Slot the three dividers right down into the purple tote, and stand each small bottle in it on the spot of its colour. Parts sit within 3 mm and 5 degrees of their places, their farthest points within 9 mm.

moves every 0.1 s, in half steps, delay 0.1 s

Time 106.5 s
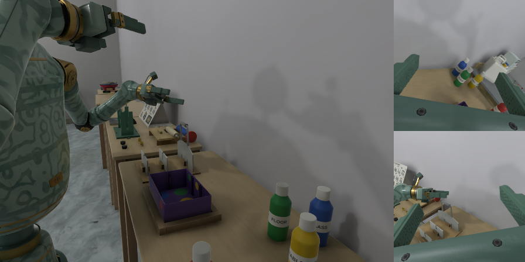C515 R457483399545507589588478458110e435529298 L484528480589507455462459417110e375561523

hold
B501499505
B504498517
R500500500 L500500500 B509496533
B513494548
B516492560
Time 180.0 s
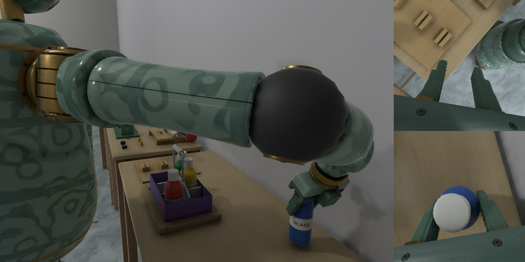C515 R562584382487584552596496529050e521511306 L425550496532591475438500421036e337496496

R472494520535500515500
R473494518533502515500
R475496517530502514500
R485508511520500509500
R493518504510500502500
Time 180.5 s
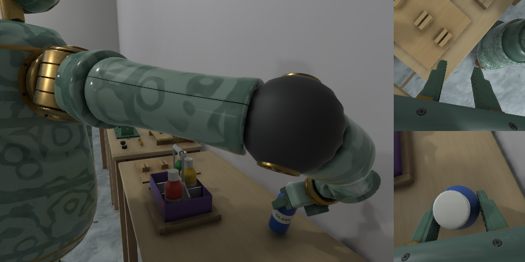C515 R555584387479563574596500528050e521513305 L425550496532591475438500421036e337496496

R496514501504500501500
hold
hold
hold
hold
R498496501
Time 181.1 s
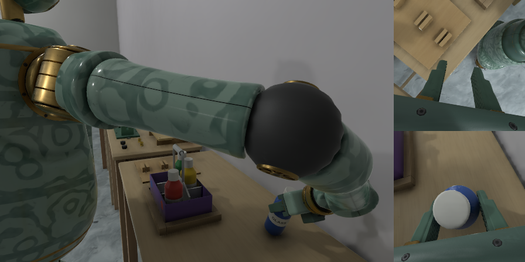C515 R555587387478561576596500528049e521514306 L425550496532591475438500421036e337496496

hold
hold
hold
R498494500496502499500
R498492500490506500500
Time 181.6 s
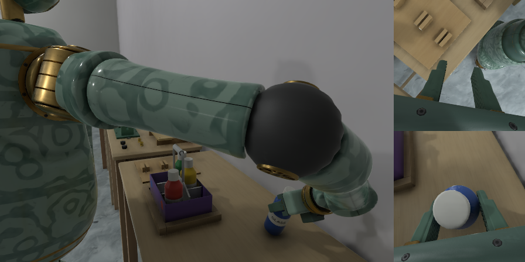C515 R555586388479563575596500527049e521514305 L425550496532591475438500421036e337496496

R498490501484510498500
R500490502478514497500
R500494502476514496500
R500496502474516496500
R500498502476516496500
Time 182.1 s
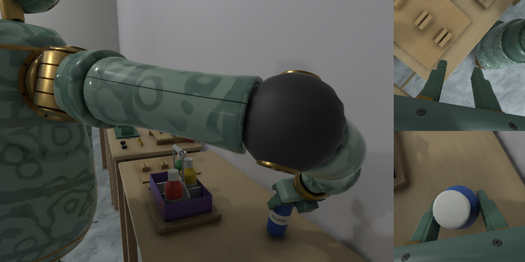C515 R555586388489578562599502515050e520511304 L425550496532591475438500421036e337496496

R500498502481514495500
R498500501486510497500
R498502501490506498500
R498508500
R498514500498502501521
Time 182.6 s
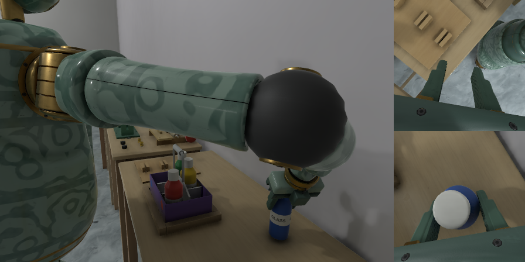C515 R555588389496585552600500507050e521511305 L425550496532591475438500421036e337496496

hold
R499504498500500500500
hold
R498498500500500500500
R498492500496504501500
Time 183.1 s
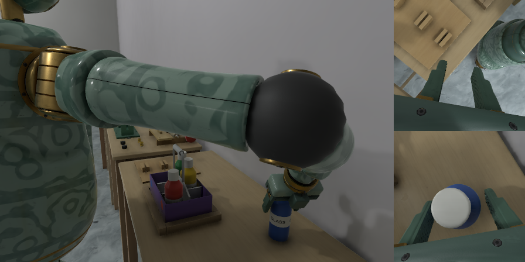C515 R555589389496585552600501507071e521511305 L425550496532591475438500421036e337496496

R500482498491510502500
R501474496487516501500
R501470496484520500500
R501468496481520501500
R501466496483522502500
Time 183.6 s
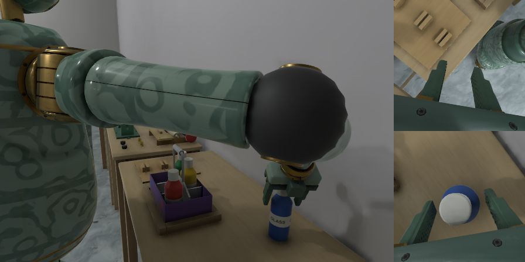C515 R555582388501591541600502492071e521510305 L425550496532591475438500421036e337496496

R501468496484522500500
R501468496484520500500
R499474498485514500500
R499482498489510501500
hold
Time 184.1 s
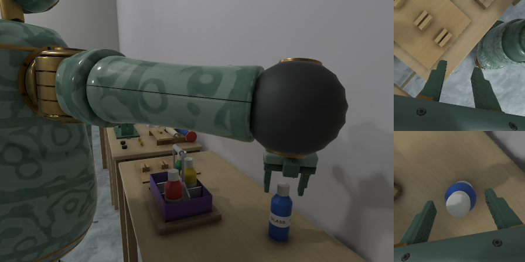C515 R555575387506596528597501477071e522509307 L425550496532591475438500421036e337496496

R500496500
hold
hold
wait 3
R500502498
hold
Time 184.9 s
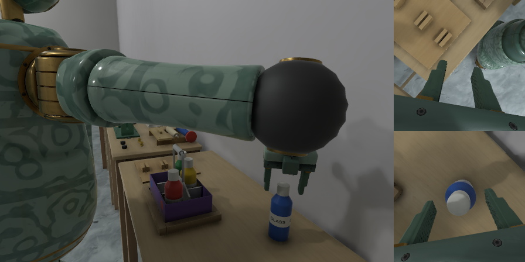C515 R555575387506596527597501476071e523509308 L425550496532591475438500421036e337496496

hold
hold
R498500501500500500474
R497502503500500500460
R498502501500500500466
hold
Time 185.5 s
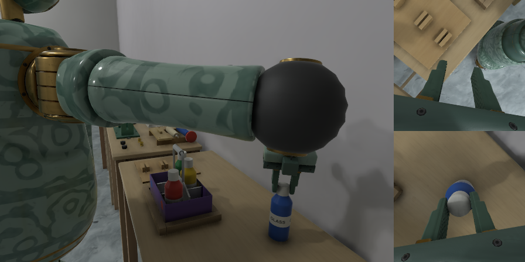C515 R555576387506596527597501476029e523509308 L425550496532591475438500421036e337496496

hold
hold
R500500500500500500494
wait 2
R498482500
R494460500500502500500
R477434509500504500500
R455418516500506500500
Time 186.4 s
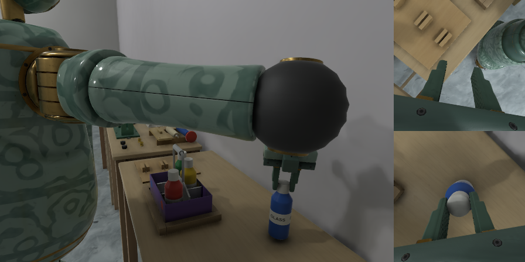C515 R554571388506596527597501475029e522508307 L425550496532591475438500421036e337496496

R439410520502508499500
R433412522502508499500
R431416522502508500500e504478507 Le500502500
R430416524502508500500
R430414524502510500500
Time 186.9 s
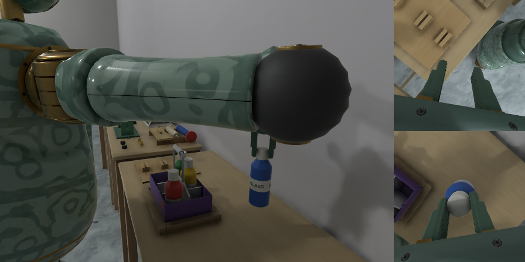C515 R538549393508596526595501468029e523503308 L425550496532591475438500421036e337496496

R430418524502510500500
R430416526502508499500
R428416525502508499500e512458544
R421424528502508500500e511450554
R416434533500510500500e513450565
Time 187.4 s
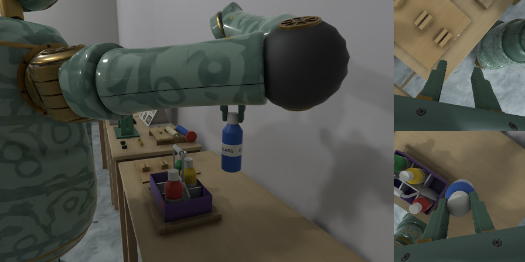C515 R519528399510596526592501461029e527494319 L425550496532591475438500421036e337497496

R409450541500510500500e511450579
R406462547502510499500
R404478548502508499500
R405488551500508500500
R403494552500508500500
